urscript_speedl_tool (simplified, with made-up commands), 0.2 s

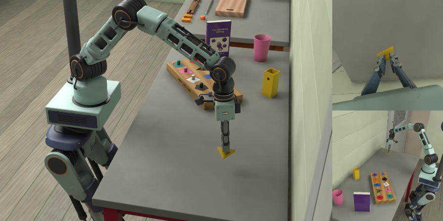R 206 939 1335, 10 100 -2, 3 1 100, 14. Base. Camera 1949, 0 52 86, 100 -1 0

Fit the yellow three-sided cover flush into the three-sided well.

speedl(in_tool([0.010, 0.277, -0.006, -0.06, 0.00, -0.44]), a=5)
rq_move(235)
set_base([0.000, 0.000, 0.00])
